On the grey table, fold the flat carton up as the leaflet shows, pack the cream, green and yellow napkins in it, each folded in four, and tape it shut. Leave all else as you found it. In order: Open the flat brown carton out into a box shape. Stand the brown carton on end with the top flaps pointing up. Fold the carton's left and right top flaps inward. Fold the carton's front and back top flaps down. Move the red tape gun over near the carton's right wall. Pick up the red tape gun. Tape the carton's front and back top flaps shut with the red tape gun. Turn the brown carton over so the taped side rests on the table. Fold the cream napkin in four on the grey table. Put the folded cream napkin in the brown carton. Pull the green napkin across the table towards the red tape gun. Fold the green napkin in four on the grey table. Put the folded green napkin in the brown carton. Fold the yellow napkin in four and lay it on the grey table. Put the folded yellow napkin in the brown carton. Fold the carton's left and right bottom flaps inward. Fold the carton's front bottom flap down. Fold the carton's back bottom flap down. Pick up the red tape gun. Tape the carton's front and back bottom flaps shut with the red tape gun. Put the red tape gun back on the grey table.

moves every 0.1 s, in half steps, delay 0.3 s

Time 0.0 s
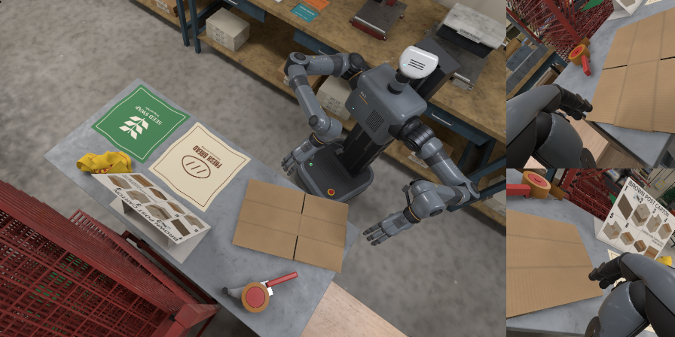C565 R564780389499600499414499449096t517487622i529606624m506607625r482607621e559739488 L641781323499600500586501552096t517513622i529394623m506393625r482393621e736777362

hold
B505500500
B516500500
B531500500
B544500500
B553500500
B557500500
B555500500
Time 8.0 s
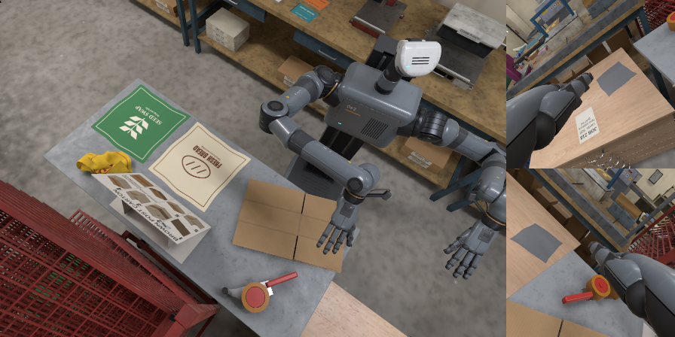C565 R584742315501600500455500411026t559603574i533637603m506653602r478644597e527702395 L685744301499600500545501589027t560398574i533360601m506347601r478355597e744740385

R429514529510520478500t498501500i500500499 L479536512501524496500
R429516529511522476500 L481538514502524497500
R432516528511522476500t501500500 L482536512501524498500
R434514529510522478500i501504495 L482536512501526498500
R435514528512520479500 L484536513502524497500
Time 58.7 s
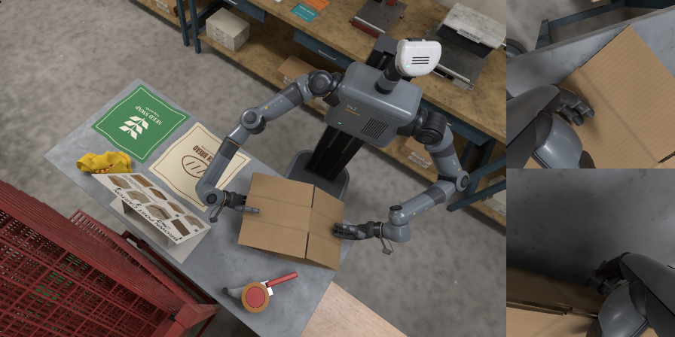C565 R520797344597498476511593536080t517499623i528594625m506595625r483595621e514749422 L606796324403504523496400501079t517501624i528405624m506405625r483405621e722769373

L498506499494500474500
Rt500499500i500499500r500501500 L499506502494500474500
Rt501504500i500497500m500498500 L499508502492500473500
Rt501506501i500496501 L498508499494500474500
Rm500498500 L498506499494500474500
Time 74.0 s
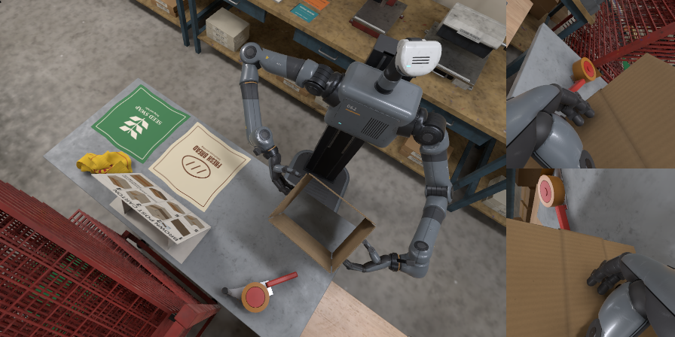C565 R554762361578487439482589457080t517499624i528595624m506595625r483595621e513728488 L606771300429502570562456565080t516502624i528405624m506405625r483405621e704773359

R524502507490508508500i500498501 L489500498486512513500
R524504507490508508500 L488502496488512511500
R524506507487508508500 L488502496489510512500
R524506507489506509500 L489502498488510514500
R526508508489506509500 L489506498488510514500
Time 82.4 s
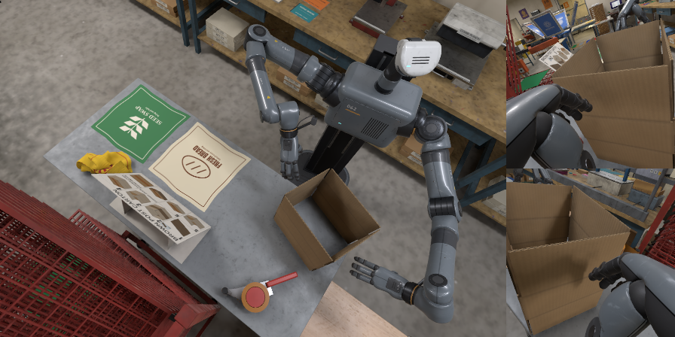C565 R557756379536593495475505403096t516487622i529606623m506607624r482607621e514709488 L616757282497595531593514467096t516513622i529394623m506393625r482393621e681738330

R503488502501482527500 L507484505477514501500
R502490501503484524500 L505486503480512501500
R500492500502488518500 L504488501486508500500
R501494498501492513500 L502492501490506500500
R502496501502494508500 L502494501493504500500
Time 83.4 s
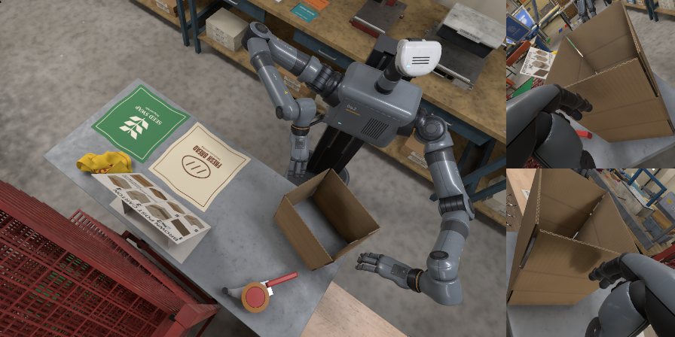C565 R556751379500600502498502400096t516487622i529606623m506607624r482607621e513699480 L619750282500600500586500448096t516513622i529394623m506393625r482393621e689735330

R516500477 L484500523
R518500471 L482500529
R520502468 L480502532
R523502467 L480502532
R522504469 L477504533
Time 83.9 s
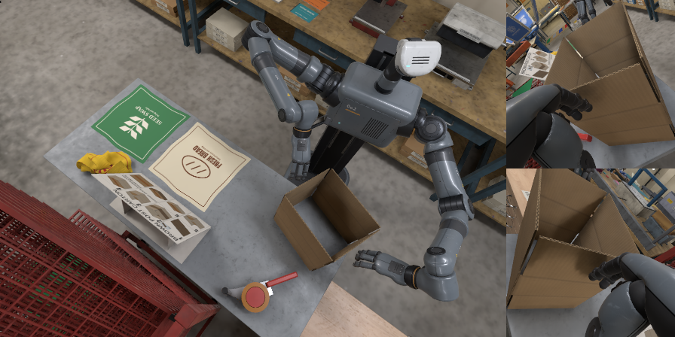C565 R559751375500600503498503400096t516487622i529606623m506607624r482607621e514691473 L616750286500600500586500449096t516513622i529394623m506393625r482393621e690736331

R522508469i500503499 L477508533
R522512469e510474454 L478512531i500495498
R520516470i501506498e513478453 L478518531
R518522471i501507497 L480524530i501492497
R517526473i501508497 L482528526i501491497
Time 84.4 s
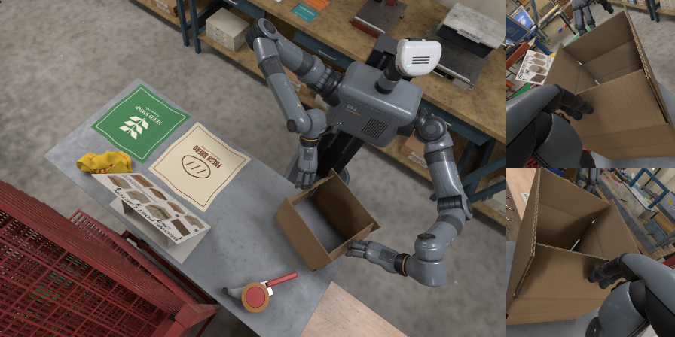C565 R564752368500600502498502400096t516487622i529602625m506607624r482607621e517682463 L611751294500600500586500449096t516513622i529399625m506393625r482393621e690739331

R515528474i501509497 L484530523i501491497
R515530479i501510496 L485532521i501490496
R511534484 L486536520i501491496
R507536486i501507497 L489538516
R504538491 L493540510i500497499
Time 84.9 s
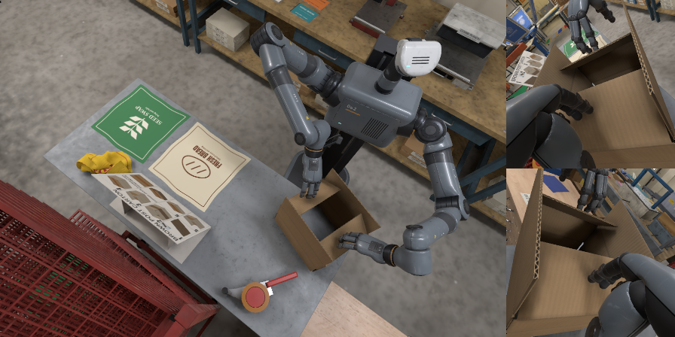C565 R569758360500600502498502400096t516487622i529604624m506607624r482607621e522675449 L606757301500600500586500449096t516513622i529396624m506393625r482393621e691744333

R501540496i500502499e500508471 L497542505i500502501
R500538500i500496502e491516477 L499540502i499505503
R498530499i499494503m500501501e494514481 L498532499m500499500
R498524499e497508486 L498524499
R498518499 L499518497
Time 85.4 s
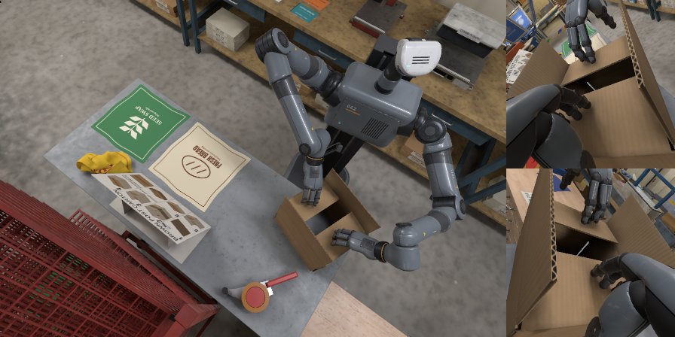C565 R571767357500600502498502400096t516487622i530612621m506607624r482607621e523676441 L604767304499600501586501449096t516513622i529390622m506393624r482393621e692748335

R497512501 L501512498
hold
L498506499
hold
Rm500499501 Lm500501501
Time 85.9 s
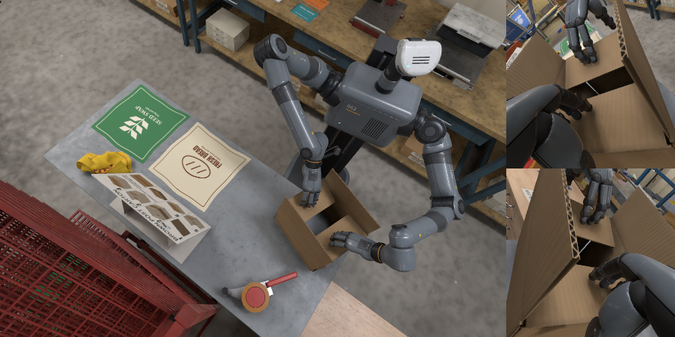C565 R571771357500600501499501400096t516487622i529606623m506608624r482607621e523676439 L604770304499600501586501449096t516513622i529394623m506392624r482393621e693750336

Rr500500499
R499506502 L499506497
R499508502m500498500 L501510498
R497512501 L501512498
R497514501r500500501 L499514497
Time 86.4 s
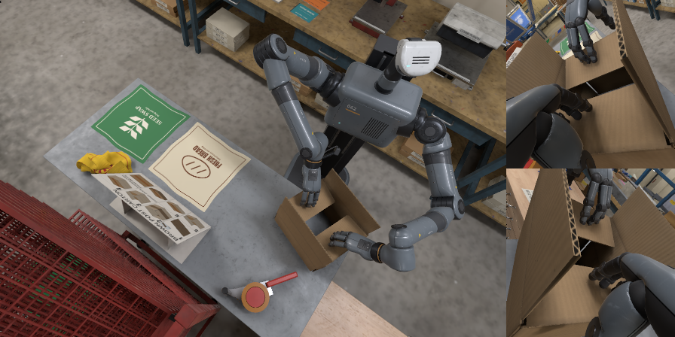C565 R571771357500600501499501400096t516487622i529606623m506608625r482607621e523676439 L604770304499600501586501449096t516513622i529394623m506392625r482393621e693750336

R499514502 L499516497m500501500
R499516502 L501518498
R496516502 L501518498
R496516502e495510494 L502518497
R498516503r500498500e492512494 L502516497
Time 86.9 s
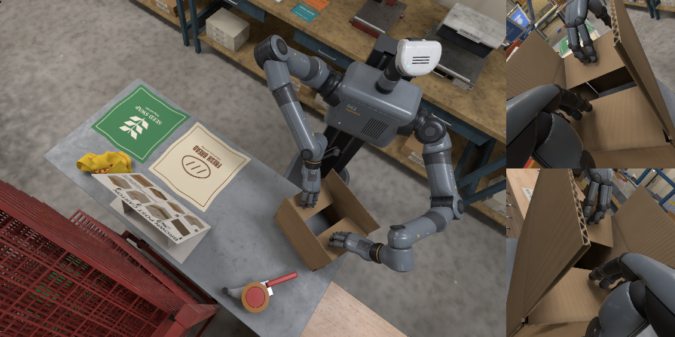C565 R571773357500600501499501400096t516487622i529606623m506607625r482608621e523676438 L604773304499600500586501449096t516513622i529394623m506392624r482393621e693751337

R496518502m500501500e495510494 L501516496m500502501
R495518504r500497501e496508495 L502516494
R497516505e495508497 L503518495
R497514505e495508497 L503516495
R497514505r500496502e497506498 L503514495
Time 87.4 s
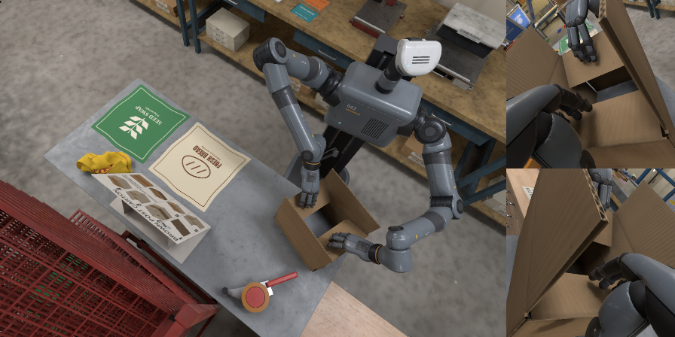C565 R571776358500600501499501400096t516487622i529606623m506607625r482608620e522678437 L604775304499600500586501449096t516513622i529394623m506393625r482393621e693751337

R495512504e501506496 L501512496
R496510502e499504497 L501512496r500502501
Rr500495501e497504498
R498508503
R498508503503502499500 Lm500500499r500503501
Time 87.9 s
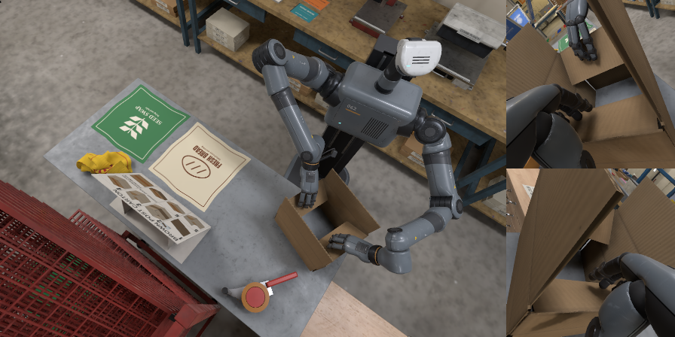C565 R571778358500600501499501400096t516487622i529606623m506607625r482608621e522679436 L604777303499600500586501448096t516513622i529394623m506394625r482392621e693752337

R498506503 Lm500499499
Rr500495502
Lm500499500r500503501
hold
hold
Rr501494502 Lr500503501
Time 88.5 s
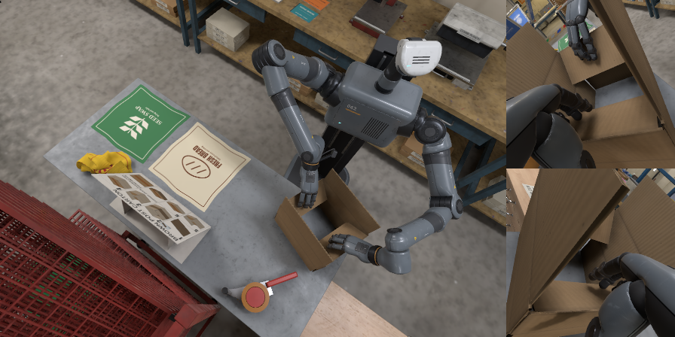C565 R571778358500600501499501400096t516487622i529606623m506607625r482608621e522679436 L604778303499600500586501448096t516513622i529394623m506393624r482392621e693752337

hold
hold
Lr500504501
hold
hold
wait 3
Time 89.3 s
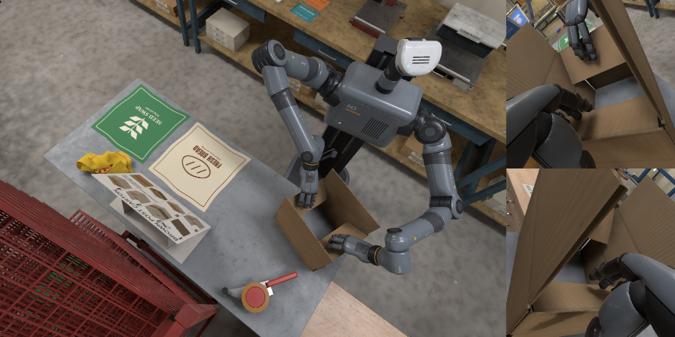C565 R570778358500600501499501400096t516487622i529606623m506607625r482607621e522679436 L604778303499600500586501448096t516513622i529394623m506393624r482393621e693752337

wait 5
Lr500502501
hold
hold
hold
hold
R501494498 L499494502
R503482495 L497482505
R502468497r500496501 L498468503
R500458500 L500456500r500503501
R498452503 L502450497
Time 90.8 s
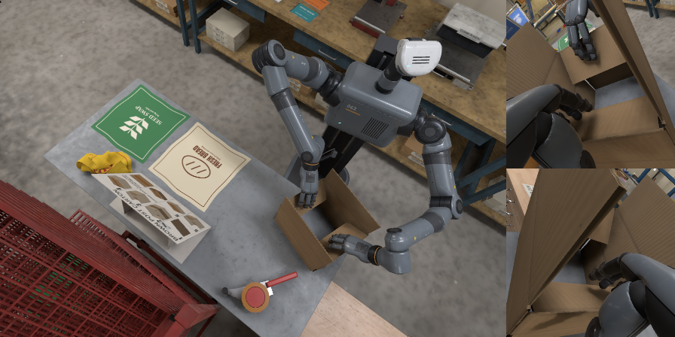C565 R571778358500600501498501400096t516487622i529606623m506607625r482606621e522679436 L604777303499600501586501448096t516513622i529394623m506393624r482393621e693752337

R497452505r500498500 L502452497r500501500
R495450507r500501499 L503452492r500498499
R494452508r500504499 L505452489
R495452511 L507452490
R495454511 L507454490
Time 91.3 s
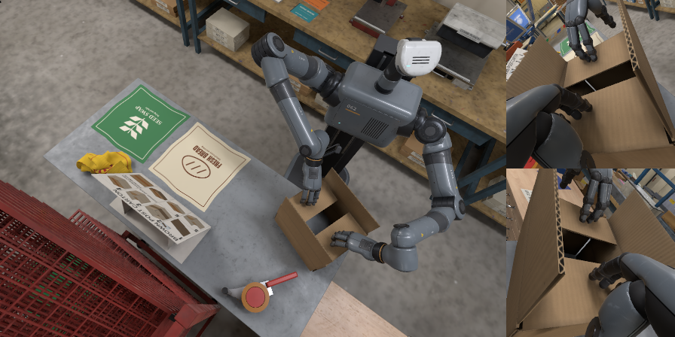C565 R571765358500600502498502400096t516487622i529606623m506607625r482603622e521677445 L604765303500600500586500448096t517513622i529394623m506392624r482395622e692746334

R492454509e490514532 L508454491
R491452506 L508452491e500470490
R489452502 L509452497e501470491
R485454497500498500500 L510454500
R480458494 L513456502
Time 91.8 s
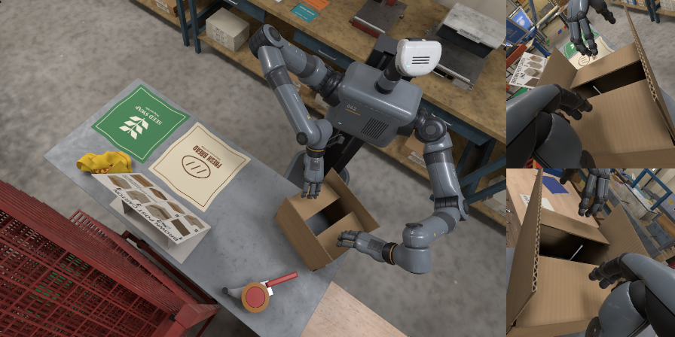C565 R569752361500600502498502400096t516487622i529606623m506607625r482607621e518680454 L606752301500600500586500448096t516513622i529394623m506393624r482393621e690740332

R480458491 L515458503
R481466489 L513466506
R485474490 L512476508
R488482492 L508482506
R492488494 L506486502
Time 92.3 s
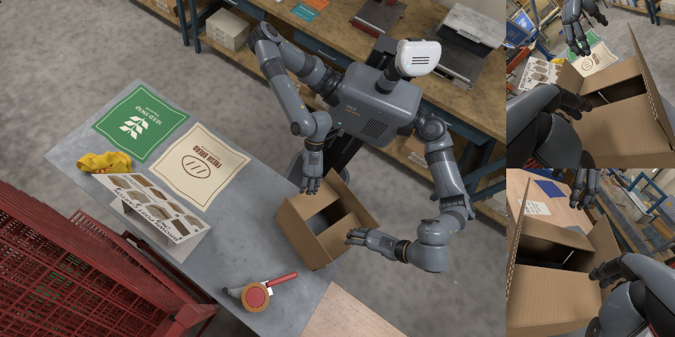C565 R564740359500600502499502400096t516487622i529606623m506607625r482607621e518681458 L609740301500600500586500449096t517513622i529394623m506393624r482393621e691735331

R495494497
hold
hold
hold
hold
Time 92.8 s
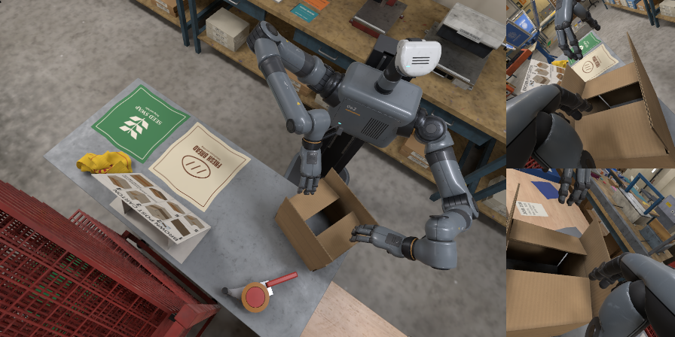C565 R562737358500600502499502400096t516487622i529606623m506607625r482607621e518680458 L611736302500600501586500449096t517513622i529394623m506393624r482393621e692734331

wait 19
R503508499 L499508502
R507516500 L498516503
R512526501 L495526504
R513530499 L493530503
R514532497 L493532503
R516534499 L495534504
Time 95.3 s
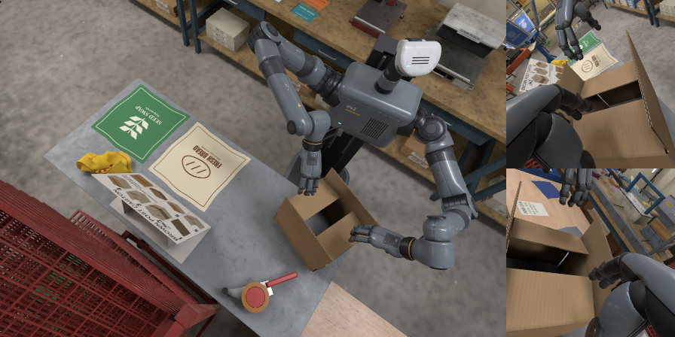C565 R563740358500600502499502400096t516487622i529606623m506607625r482607621e518680457 L610739302500600501586500449096t516513622i529394623m506393624r482393621e692735331

R514534497 L494534505
R513534499 L494532505
R513534499 L493534503
R516534499e501498477 L493534503
R514532497e501500477 L494534505
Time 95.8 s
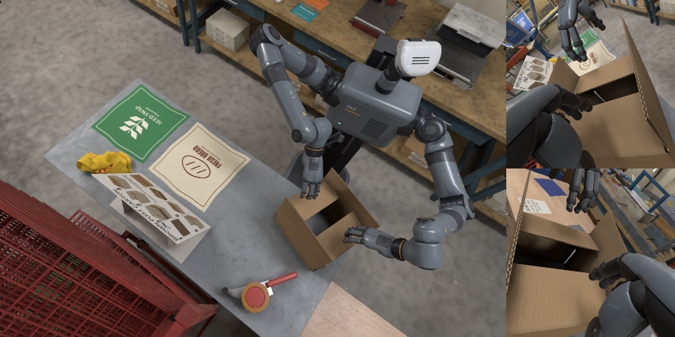C565 R567749357500600502499502400096t516487622i529606623m506607625r482607621e519678452 L609748303500600501586500449096t516513622i529394623m506393624r482393621e693740332

R514534497 L494534505
R513534499 L492534504
R511534498 L494534505
R511534495 L494534505
R509532494 L494534505
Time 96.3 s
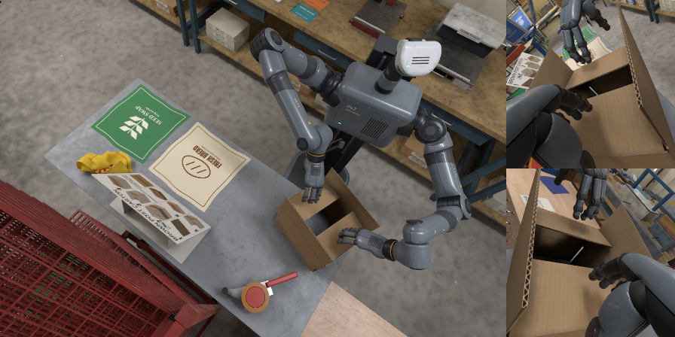C565 R570758356500600502499502400096t516487622i529606623m506607625r482607621e520678447 L607757304500600501586500449096t516513622i529394623m506393624r482393621e693743334

R507532493 L494534508
R506532492500502500500 L494536508
R505532493e498514474 L495538507
R502532494e485530480 L498536506
R498536499e483530483 L500536500
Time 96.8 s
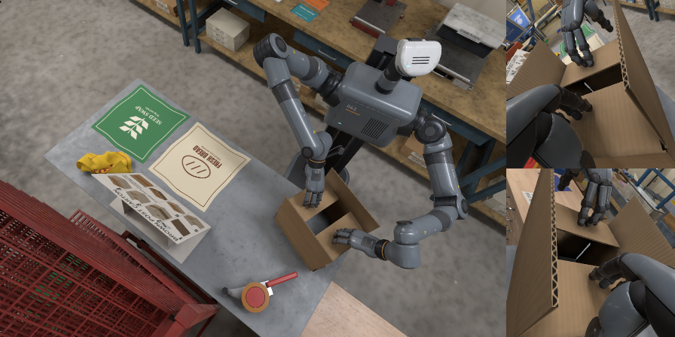C565 R573767355500600502498502400096t516487622i529606623m506607625r482607621e524676438 L605767306500600501586500449096t516513622i529394623m506393624r482393621e694748336

R495536507e486524488 L505536493
R495536511e489518495 L508536488
R491534513 L510534485
R491528513 L511528484
R491522513 L510522485r500502501
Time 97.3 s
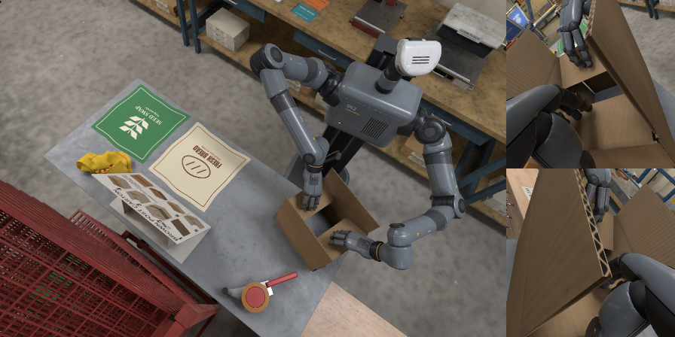C565 R573776355500600502498502400096t516487622i529606623m506607625r482608621e520683434 L605776305499600501586501448096t517513622i529394623m506393624r482392620e695752338

R492516512 L506516487
R492510509r500497501 L505512489
R494506505 Lr500504502
L503504495r501505502
Rr500495501 Lr501506502
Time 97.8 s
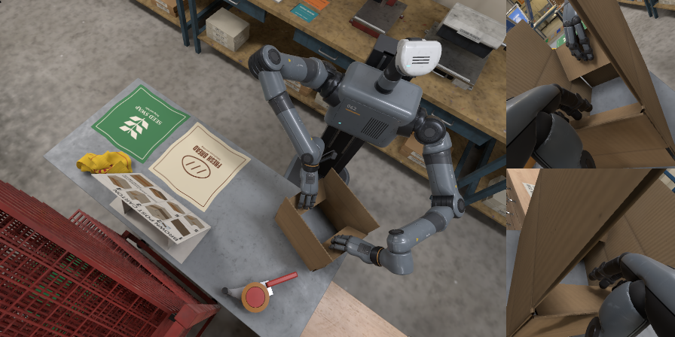C565 R571781358500600501499501400096t516487622i529606623m506607625r482609620e519684435 L608781302499600501586501448096t516513622i529394623m506393624r482390620e696753339

hold
Rr501495502 Lr501507502
hold
R498504503r501495502 Lr501507503
L502502497
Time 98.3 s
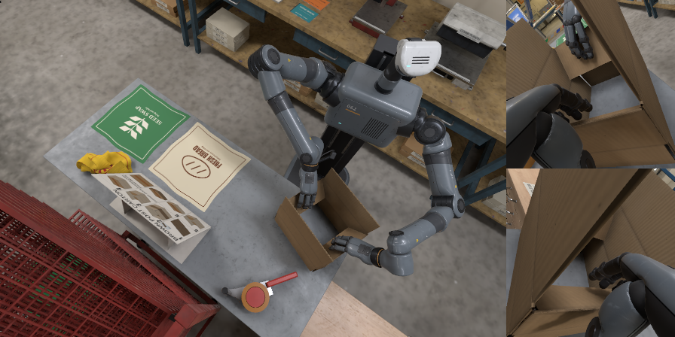C565 R571781358500600501499501400096t516487622i529606623m506607625r482609620e519684436 L608781302499600501585501448096t516513622i529394623m506393624r482391620e696753339

R497504505r501495502 Lr501507502
R495502507 L503504495
R495502507r501494502 L505504493
R495502507e502494504
R495502507e506488502 L503502495
